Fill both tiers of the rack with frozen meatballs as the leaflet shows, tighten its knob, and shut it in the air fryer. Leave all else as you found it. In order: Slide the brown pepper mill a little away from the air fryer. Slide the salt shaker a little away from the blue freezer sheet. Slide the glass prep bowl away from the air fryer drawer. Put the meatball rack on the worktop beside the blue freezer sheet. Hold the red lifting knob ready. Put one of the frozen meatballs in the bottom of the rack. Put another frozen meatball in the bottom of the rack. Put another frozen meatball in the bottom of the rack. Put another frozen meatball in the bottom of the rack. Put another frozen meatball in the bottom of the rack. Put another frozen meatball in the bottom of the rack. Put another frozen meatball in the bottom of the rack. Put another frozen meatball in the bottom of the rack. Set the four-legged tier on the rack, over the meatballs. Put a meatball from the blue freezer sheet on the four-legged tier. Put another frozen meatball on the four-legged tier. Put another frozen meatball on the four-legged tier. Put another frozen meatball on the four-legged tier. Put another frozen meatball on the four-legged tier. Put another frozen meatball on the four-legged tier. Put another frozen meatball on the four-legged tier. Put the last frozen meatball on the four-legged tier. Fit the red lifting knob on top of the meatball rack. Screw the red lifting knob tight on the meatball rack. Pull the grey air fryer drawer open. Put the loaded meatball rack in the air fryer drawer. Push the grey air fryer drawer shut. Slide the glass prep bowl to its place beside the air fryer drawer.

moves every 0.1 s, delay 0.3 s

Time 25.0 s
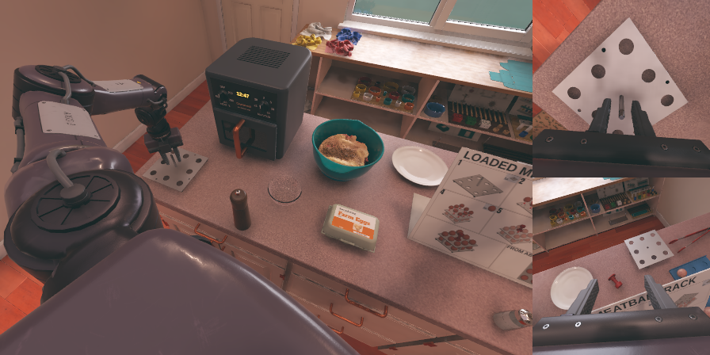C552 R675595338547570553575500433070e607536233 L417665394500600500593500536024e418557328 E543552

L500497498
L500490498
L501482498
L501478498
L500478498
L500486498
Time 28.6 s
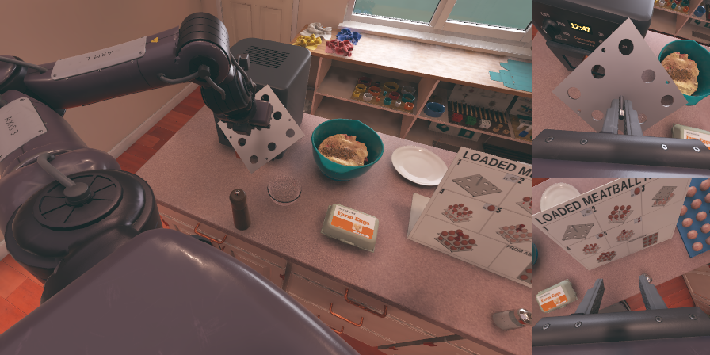C552 R639590294520596521573500432053e610516206 L496602368519581556596495474008e410551322 E543552

L507499494500502501500
L507499494500502501500e508501507
L506498494500502500500e507500506
L506498494500502500500e507500506
L506499493500503500500e507501506
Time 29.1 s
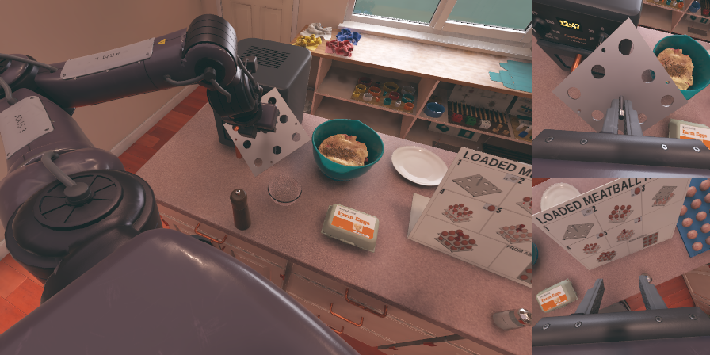C552 R639590294520596522573500432053e611516206 L500602366521581554595495470008e413552325 E543552

Re499501503 L506499494500503501500e506492505
L506499494500502501500
L508498492499503501500
L513499484497505502500e515485509
L516500477495506503500e520480512
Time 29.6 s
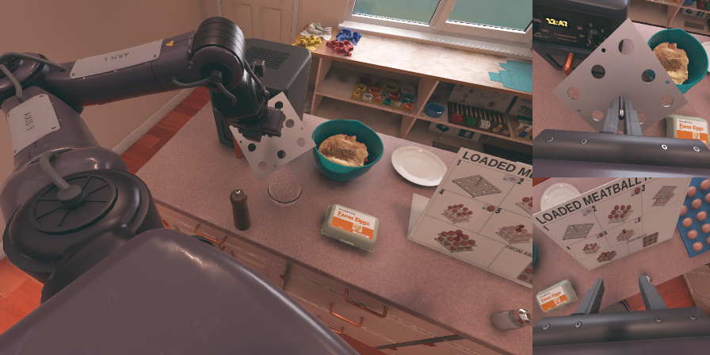C552 R639590294520596522573500432053e611516206 L503603363523582553594496466008e415552326 E543552

L517501474494506504500e523479513
L515503468491506505500e525478512
L511505462487505507500e527475511
L506505460485503508500e527476509
L502505460485502509500e526475506
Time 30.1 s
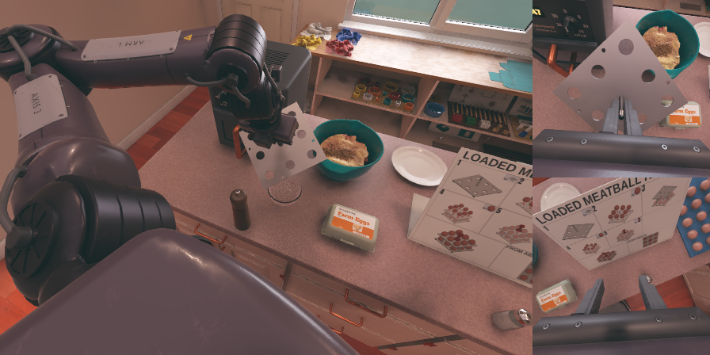C552 R639590294520596521573500432053e611516206 L510603355523587544591498458008e422543331 E543552

L500504461485502509500e525472502
L500504461484501509500e524473501
L500503465486501508500e523478500
L501502471489501506500e519485500
L501501481492501503500e512492500
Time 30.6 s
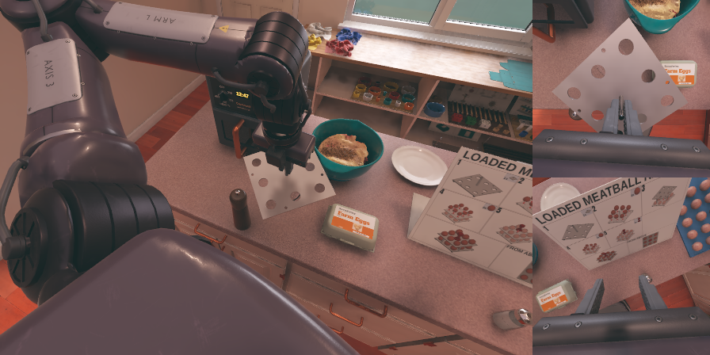C552 R639590294520596522573500432053e610516206 L513607335510598518588500453008e435529335 E543552

Le506498501
L499499498
hold
hold
hold
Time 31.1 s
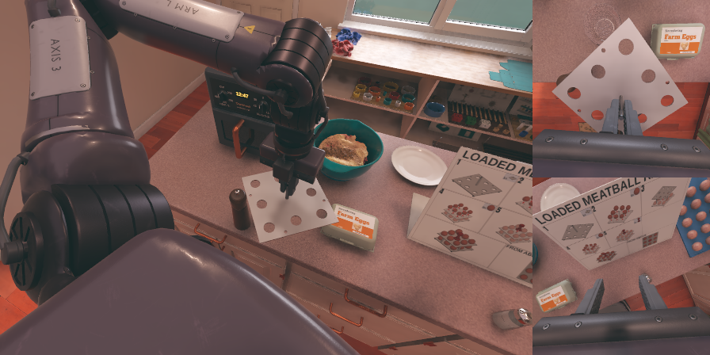C552 R639590294520596522573500432053e610516206 L514609323500600500588500452008e442523335 E543552

hold
R500500500 L500499499
R500500500
hold
L499498499
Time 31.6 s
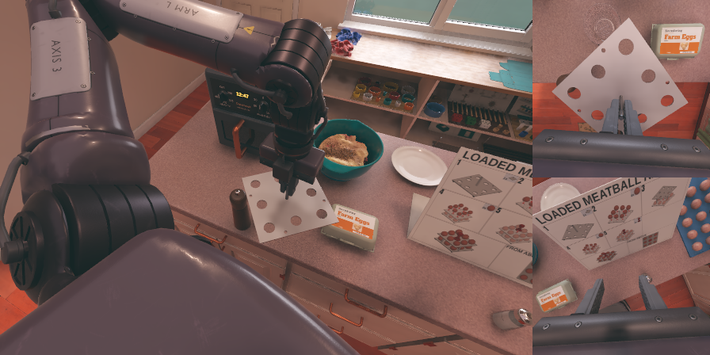C552 R639590294520596522573500432053e610516206 L514609323501600500588499452008e442523335 E543552

hold
B501499499
B504497495
B509493489
R502501499500500501500 L502499499500500501500 B515487481
B521482474
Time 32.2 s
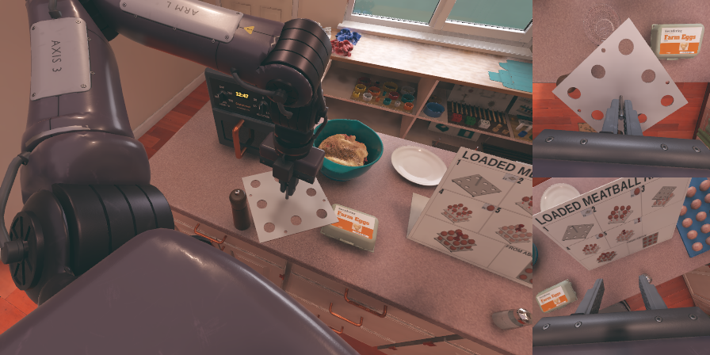C552 R639590295520596522573500432053e611516206 L514609323501600500588499452008e442523335 E543552

B526477467
B531473462
B535469456
R499498497 B538466452
B541464448
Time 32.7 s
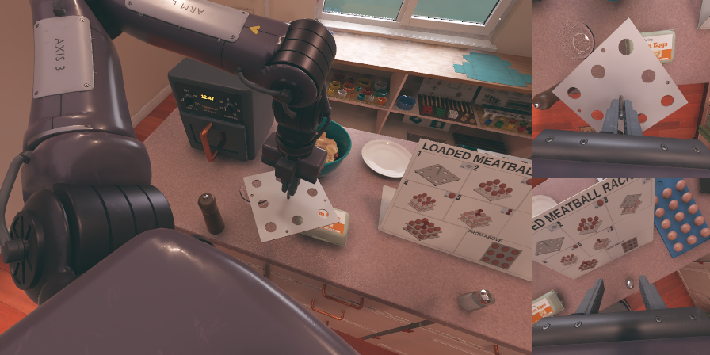C552 R640590295519596521573500432053e609517208 L515609323500600499588500452008e441523334 E543552

B543462445
B544460443
B545459442
B546458442
B545459442
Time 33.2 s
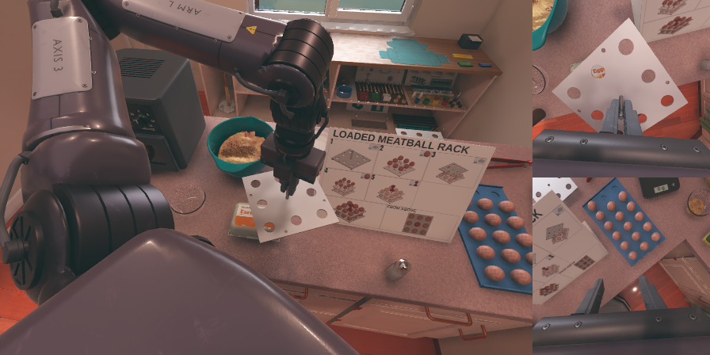C552 R639590294520596521573500432053e608516208 L514609323500600500588500452008e438523333 E543552

B543460444
B541463447
B539465450
R497498498 B536468454
B533472459
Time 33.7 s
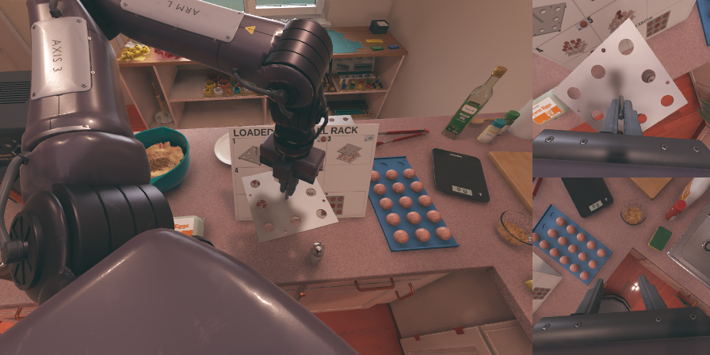C552 R639590294519596521573501432053e607516207 L513609322500600500588500452008e436523333 E543552

B528476465
B523480471
B518485478
B512490485
B506495492
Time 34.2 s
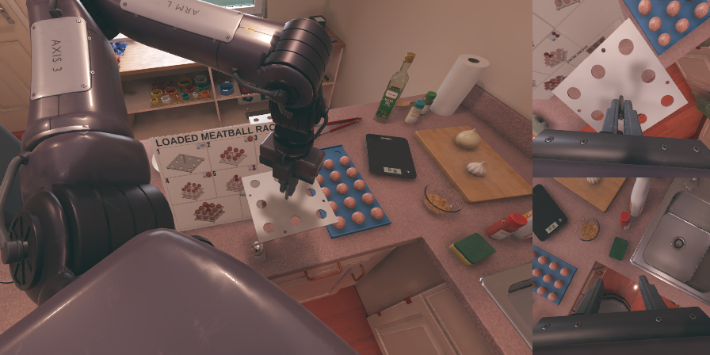C552 R639590294519596522573501432053e608516207 L513609322500600500588500452008e438523334 E543552

hold
hold
hold
hold
hold
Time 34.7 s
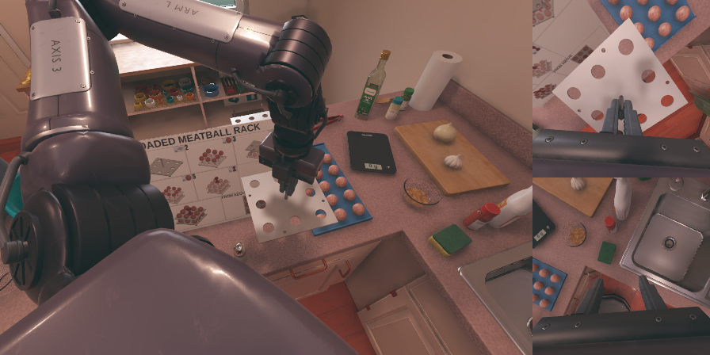C552 R638590294519596522573501432053e610516206 L513609323500600500588500452008e441523335 E543552

hold
hold
hold
hold
hold
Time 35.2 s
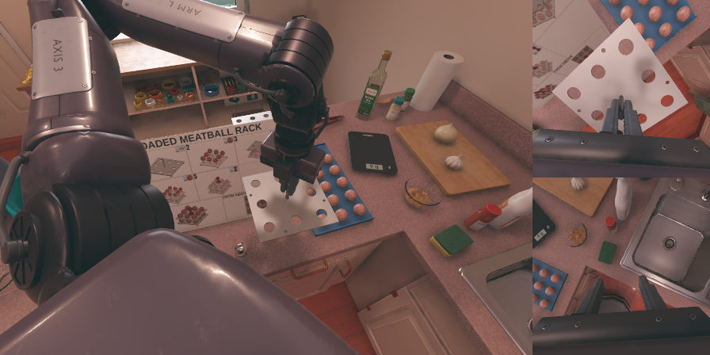C552 R639590295519596521573501432053e610516206 L514609323500600500588500452008e442523335 E543552

L499514500
L499530500
L499542501
L499549501
L498552500e514528512
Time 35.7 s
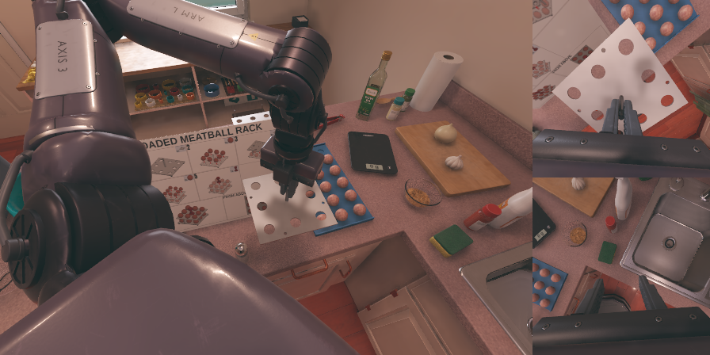C552 R639590295519596522573501432053e611516207 L514614323500600500588500452008e443524336 E543552

L498551500e511537512
L497548500e508539509
L498544500e508536506
L499537499e507529504
L499529499
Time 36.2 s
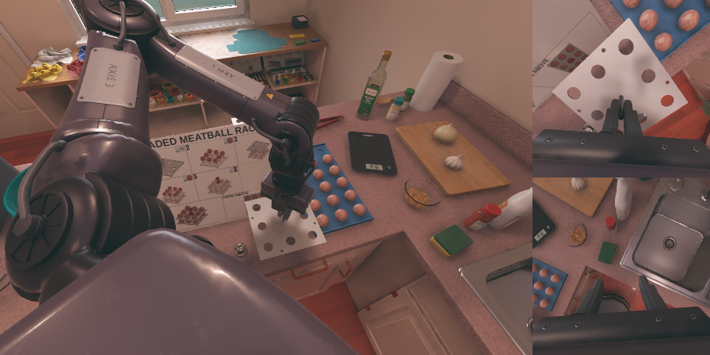C552 R639590294519596522573500432053e610516206 L513642324500600500588500452008e449538342 E543552

L499516499
hold
L500498498
hold
L500499499
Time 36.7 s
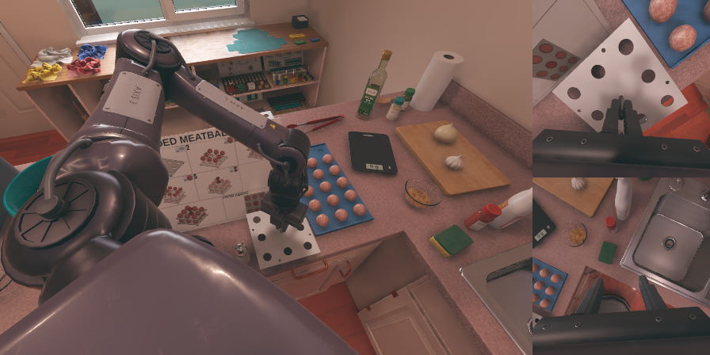C552 R639590294519596522573500432053e610516206 L513658324500600500587500452008e452551343 E543552

L500503501
L500507502
L500509501
L499510500
L499511499
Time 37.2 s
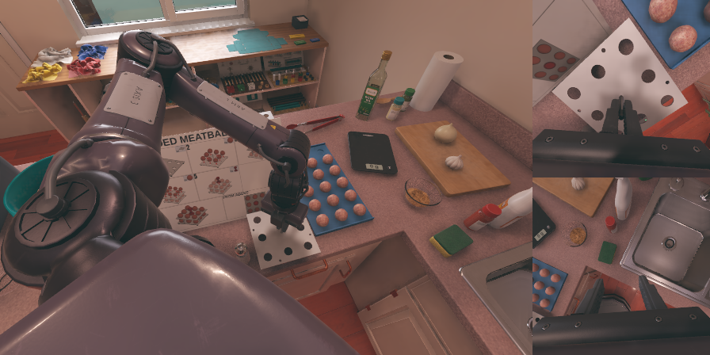C552 R639590295519596522573501432053e610516206 L513659325500600500588500452008e452551344 E543552

L499510499
L499505499
hold
hold
L500500499500500500529
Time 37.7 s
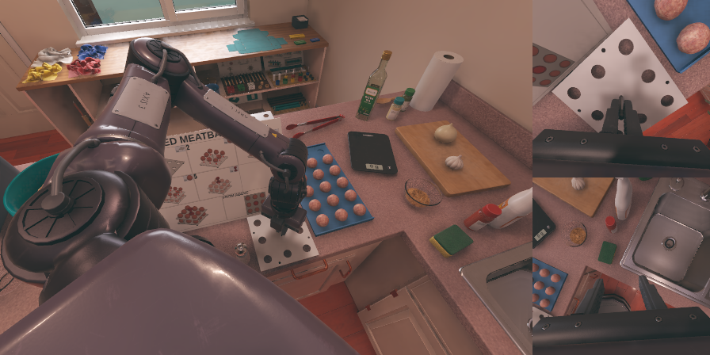C552 R639590294519596522573500432053e610516206 L513665325500600500588500452008e454554344 E543552

hold
hold
hold
hold
hold
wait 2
